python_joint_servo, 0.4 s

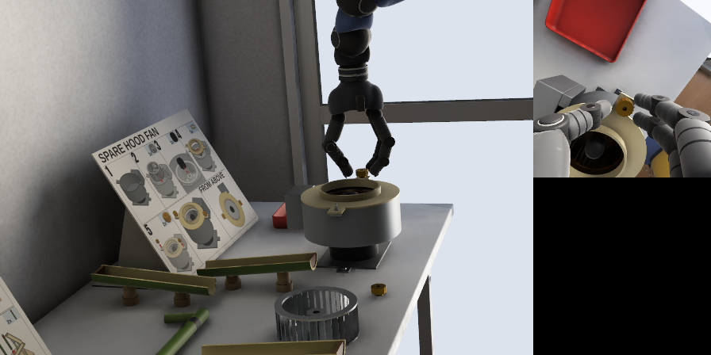R joints 135 44 -138 104 -70 26 -75, 750 -384 954, 0 0 -100, -80 -60 0, 30, tips 0 -27 176, 15 26 178, -15 27 178. Torso joints 540. Base. Camera 38 1237 1412, 48 -84 -26, -87 -48 -9
arm.servo_j([2.356, 0.764, -2.405, 1.823, -1.215, 0.453, -1.303])
arm.gripper.move(0.030)
arm.move_thumb(0.000, -0.027, 0.176)
arm.move_index(0.015, 0.026, 0.178)
arm.move_middle(-0.015, 0.027, 0.178)
torso.move(0.540)
base.move(0.000, 0.000, 0.000)

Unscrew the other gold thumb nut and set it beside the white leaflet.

arm.servo_j([2.314, 0.794, -2.330, 1.814, -1.279, 0.426, -0.518])
arm.gripper.move(0.033)
arm.move_index(0.015, 0.027, 0.178)
